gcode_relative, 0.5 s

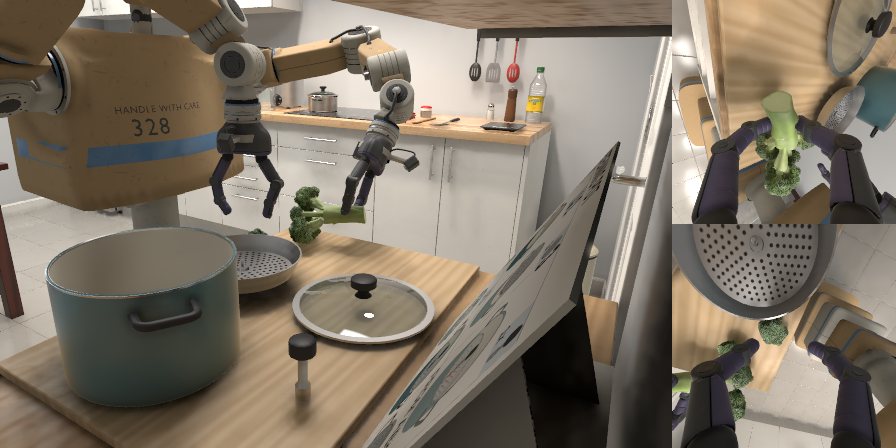R 321 -51 98, 0 0 -100, -94 -33 0, 57, tips 0 -37 146, 0 37 147. L 447 82 80, -8 -60 -80, 22 -79 57, 21, tips 0 19 145, 0 -19 146. Base. Camera 870 -644 341, -50 80 -32, 85 53 2

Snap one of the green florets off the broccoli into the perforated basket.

T1 G91 G1 X3.9 Y2.2 Z-9.4 A0.1 B-1.9 C-3.7 S61.2
T1 M100 (thumb) 0.0 -1.4 0.0
T1 M100 (index) 0.0 1.4 0.0
T2 G91 G1 X0.0 Y0.0 Z0.0 A0.0 B0.0 C0.0 S6.4
